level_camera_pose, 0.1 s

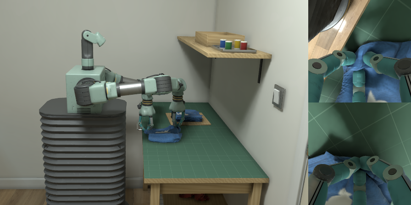R 150 627 1706, 0 100 0, 55 0 -84, 0, tips 0 -5 147, 5 3 148, -10 6 146. L -24 652 1690, 1 100 -1, 45 0 89, 16, tips 0 14 147, 13 -7 147, -15 -10 146. Base. Camera 672, 1 28 96, 100 -3 0
R537657677500600500555500416000t500500500i500500500m500500500 L494663673501600499545500589016t500500500i500500500m500500500 B500500500

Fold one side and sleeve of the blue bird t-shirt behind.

R537657677500600500555500416037t500526481i466481469m532482475 L494664673500600500545500589007t500495500i495503499m503502500
